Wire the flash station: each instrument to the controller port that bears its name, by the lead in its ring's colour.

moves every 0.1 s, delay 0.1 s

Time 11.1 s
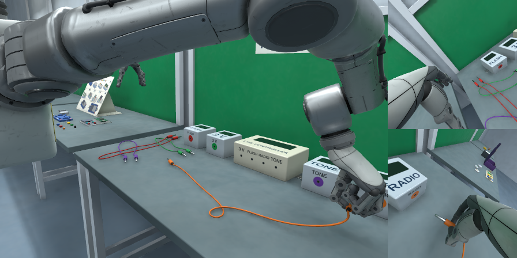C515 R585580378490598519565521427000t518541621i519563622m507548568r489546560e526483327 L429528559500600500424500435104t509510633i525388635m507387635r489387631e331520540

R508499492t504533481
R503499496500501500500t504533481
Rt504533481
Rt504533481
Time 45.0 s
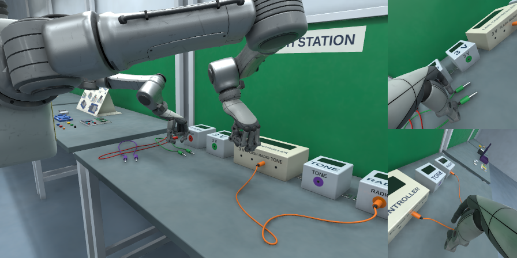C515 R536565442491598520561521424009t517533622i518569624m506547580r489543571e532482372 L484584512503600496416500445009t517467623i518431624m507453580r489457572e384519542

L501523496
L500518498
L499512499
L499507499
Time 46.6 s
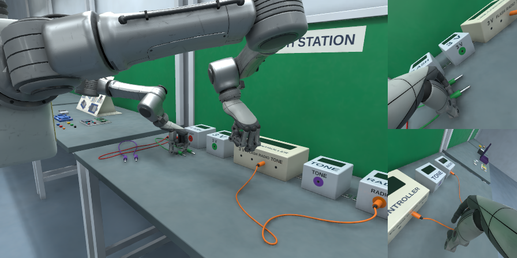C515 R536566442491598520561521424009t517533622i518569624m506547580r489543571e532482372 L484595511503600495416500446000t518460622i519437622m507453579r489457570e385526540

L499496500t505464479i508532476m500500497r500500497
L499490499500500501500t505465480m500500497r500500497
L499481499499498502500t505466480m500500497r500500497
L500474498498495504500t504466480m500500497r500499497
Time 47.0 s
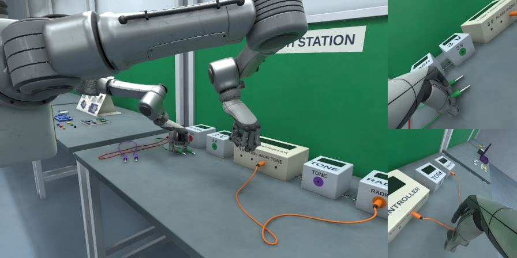C515 R536565442491598520561521424009t517533622i518569624m506547580r489543571e532482372 L484593511502600495416499445000t518459621i519436622m507453574r489457566e385525541

L502474496493487510500t504466480m500500497r500499497
L504478493486479516500t504466480m500500497r500499497
L506483489482474518500t504466480m500500497r500499497
L507487486481471517500t504466480m500499497
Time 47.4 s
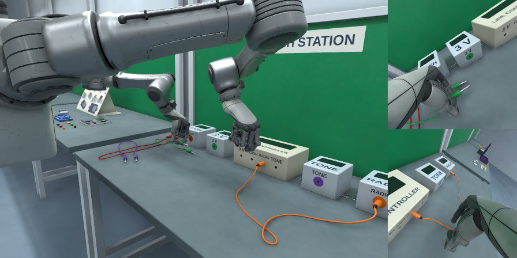C515 R536565442491598520561521424009t517533622i518569624m506547580r489543571e532482372 L485583508489597480432478430000t518459621i519436622m507453571r489456563e392520540

L506491484481470514500t504466480r500499498
L505494484481469510500t504466480r500498499
L505497483483467506500t504466480m500499499
L505499481487465504500t504466480e508519491
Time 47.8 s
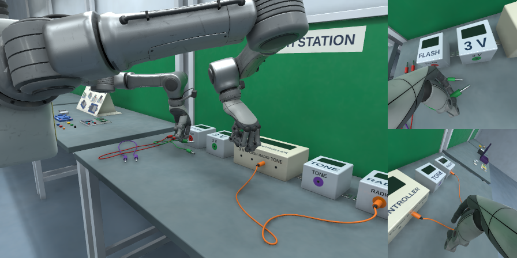C515 R536566442491598520561521424009t517533622i518569624m506547580r489543571e532482372 L488579501489585448473447419000t518458621i519436622m507452568r489454560e403521535

L505500479492463502500t504466480
L506500478497463500500t504466480
L506499476503463501500t504467480i508534475
L506499475508463503500t504467480
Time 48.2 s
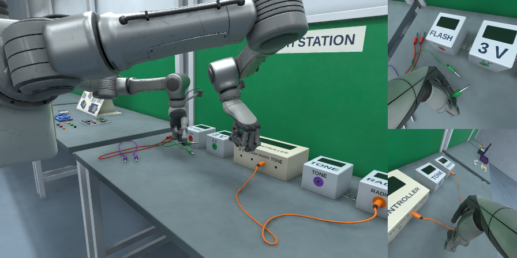C515 R536565442491598520561521424009t517533622i518569624m506547580r489543571e532482372 L492579492518579442517439422000t518458621i519436622m507451567r489453560e406528532

L507499477509469504500t504467480
L507500480508475504500t504467480e529489483
L505499486506483503500t504467480e524485487
L502499492504490502500t504467480e517487491
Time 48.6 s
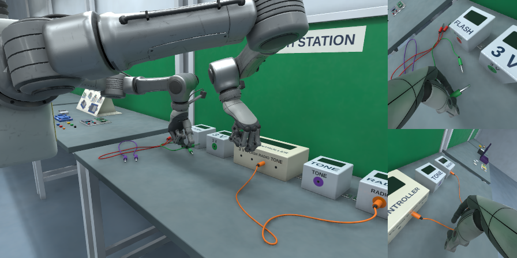C515 R537566442491598520561521424009t517533622i518569624m506547580r489543571e532482372 L496580484534587463552450431000t518458621i519436622m507451567r489453560e417526526

L500499496502495502500t504467480e510490495
L499499498t504467480e505492498
L499499499500499500500t504467480e503494499
L499499500t504467480e500500500
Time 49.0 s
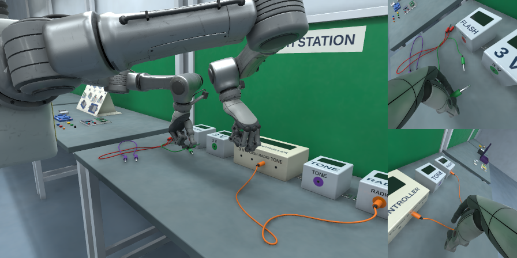C515 R536565442491598520561521424009t517533622i518569624m506547580r489543571e532482372 L496580482534588468557453433000t518458621i519436622m507451567r489453560e421521523

Lt504467480e501501499
Lt504467480
L499500501t504467480
L505505506t504467480
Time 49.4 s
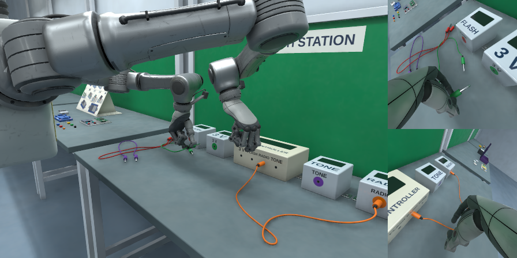C515 R536566442491598520561521424009t517533622i518569624m506547580r489543571e532482372 L497580482535588468558453433000t518458621i519436622m507451567r489453560e421520523

L512510513t504467480
L520513518t504467480
L524512522t504467480
L522507521t504467480
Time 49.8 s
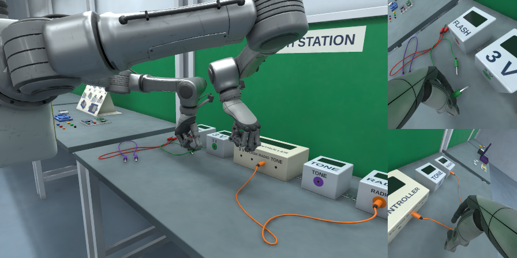C515 R536566442491598520561521424009t517533622i518569624m506547580r489543571e532482372 L503584488534588467558453433000t518458621i519436622m507451567r489453560e423521522

L518503517500499499500t504467480
L513500512t504467480
L509499509t504467480
L507499507t504467480
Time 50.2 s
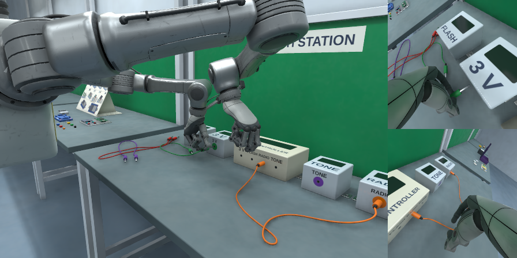C515 R536566442491598520561521424009t517533622i518569624m506547580r489543571e532482372 L510586495534588467558453434000t518458621i519436622m507451567r489453560e427521519

L507500507t504467480
L508499508t504467480
L507499508t504467480
L508499509t504467480
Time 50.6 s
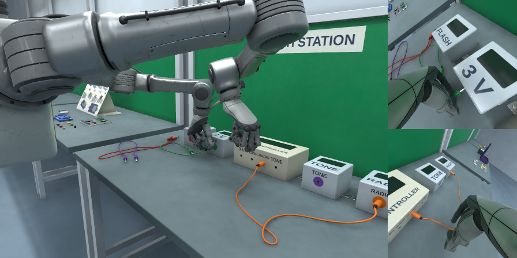C515 R536565442491598520561521424009t517533622i518569624m506547580r489543571e532482372 L514586497535588468558453434000t518458621i519436622m507451567r489453560e429520517

L508500509t504467480
L509499510t503467480
L509499510t504466479
L506499507t504466480i508533476
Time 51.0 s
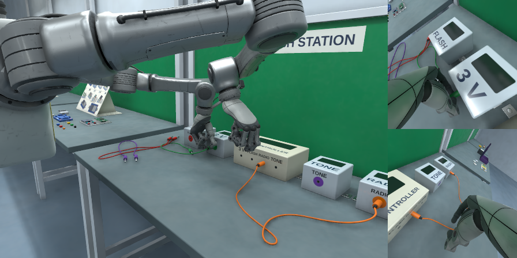C515 R536565441491598520561521424009t517533622i518569624m506547580r489543571e532482372 L517586500535588468558453434000t518458621i519436622m507451567r489453560e430520515

L504499505t504466480
Lt504466480
Lt504466479
Lt504467479
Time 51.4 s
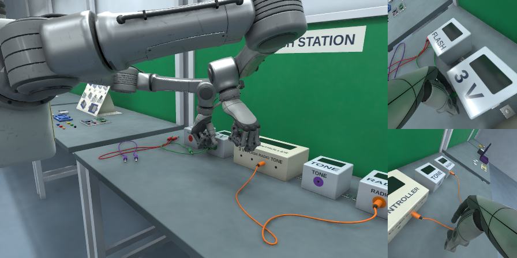C515 R536565441491598520561521424009t517533622i518569624m506547580r489543571e532482372 L517586500535588468558453434000t518457621i519435622m507451567r489453560e431520514

Lt504467479
Lt504467480
L500499503t504467480
L497499500t504467480
L496500500t504467479
Lt504467480
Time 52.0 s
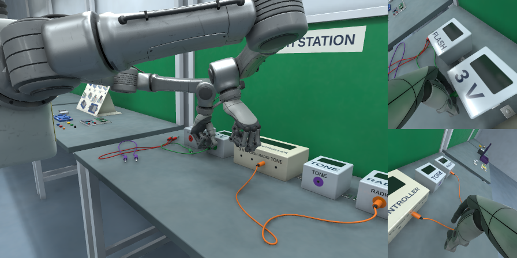C515 R537566442491598520561521424009t517533622i518569624m506547580r489543571e532482372 L517586500535588468558453434000t518457621i519435622m507451567r489453560e431520515

Lt504467480
Lt504467480
R499498498 Lt503472485i506529482
R501498489499501500500 Lt501489496i502512495
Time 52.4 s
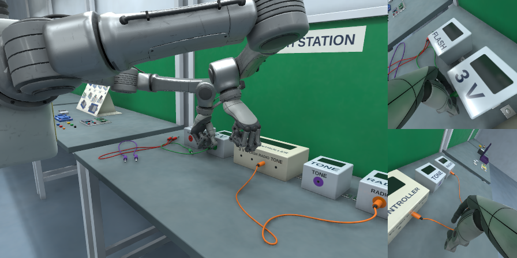C515 R537566442491598520561521424009t517533622i518569624m506547580r489543571e532482372 L517586500535588468558453434000t518458621i519435622m507451567r489453560e430520516

R504498476498501499500 L498498500t500501500i500500501
R507497461498500498500 L493488499i500499500
R509496450497500497500 L486476498501501500500t500500499
R510495445495500496500 L477470495502508501500i500499499
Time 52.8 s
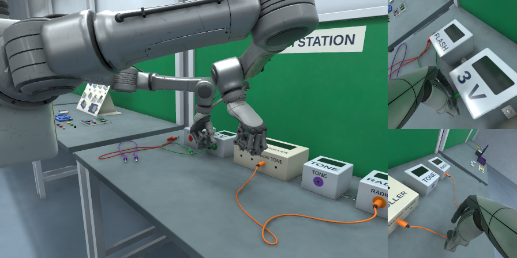C515 R539565430493598518561518423009t517533622i518569624m506547580r489543571e532480364 L515583500535588468558453434000t518459621i519435623m507451567r489453560e430519516

R510495445495500496500 L471473494503516503500t499507500i499496500m500501505r500502504
R511496446495500496500e492492461 L474484501505526504500t499507501i499496501m500501506r500501505
R512496445494500496500e490492462 L481495510508534504500t499507501i500498501m500500506r500501506
R511496446494500496500e489494461 L485502514510538504500i500500501m500500507r500501506
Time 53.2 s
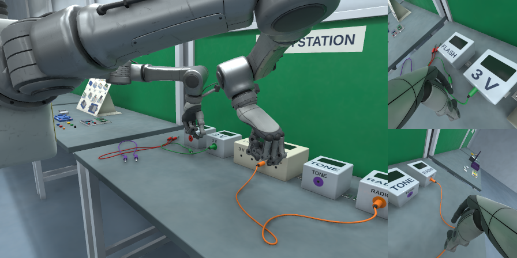C515 R545564406499599511562510422009t517533622i518569624m506547580r489543571e530477345 L505575499522591466539460417007t517465621i518431623m507452572r489454564e423512523

R511496447495500497500e487496461 L487503514510538503500r500501505e487493511
R509496453496500497500 L489502514510538501500t500501501m500500502r500502504
R507497462497500498500 L489503514511539499500m500500502
R504497476 L489503514510539497500
